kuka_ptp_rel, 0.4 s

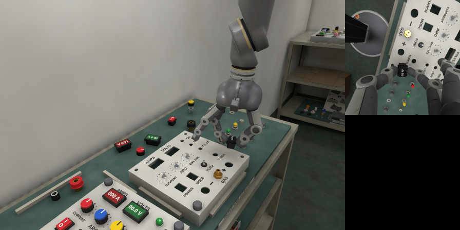R joints -14 34 -19 135 49 20 -77, 432 -8 119, 3 7 -100, 95 30 5, 21, tips 0 -23 176, 30 98 175, 0 21 178, -30 99 175. Torso joints 939. Base. Camera 179 510 501, 60 -65 -48, -75 -66 -5

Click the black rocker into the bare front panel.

PTP_REL {A1 -5.96, A2 3.00, A3 4.51, A4 -8.36, A5 -19.87, A6 7.22, A7 -14.89}
GRIP(5.8)
SET_index({index_x 0.0, index_y -2.4, index_z 0.9})
SET_ring({ring_x 0.0, ring_y -1.0, ring_z 0.5})
